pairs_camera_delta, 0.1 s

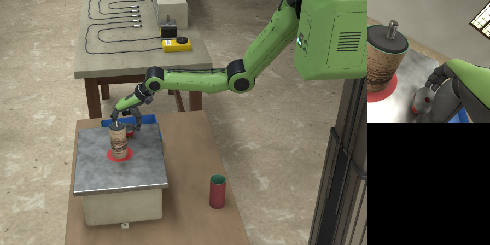R -200 14 1697, 0 83 56, -98 -11 16, 56, tips 15 11 125, 24 82 125, 6 82 125, -10 43 56. Base. Camera 1170, 0 -84 -55

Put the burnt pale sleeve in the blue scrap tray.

position x=+1 y=-1 z=+0 rotation rx=-0.1 ry=+0.0 rz=-0.1 grip=+4 thumb thumb_x=+0 thumb_y=-2 thumb_z=+0 index index_x=+0 index_y=+3 index_z=+0 middle middle_x=+0 middle_y=+3 middle_z=+0 ring ring_x=+0 ring_y=-2 ring_z=+6 | base forward=+0 left=+0 turn_left=+0.0
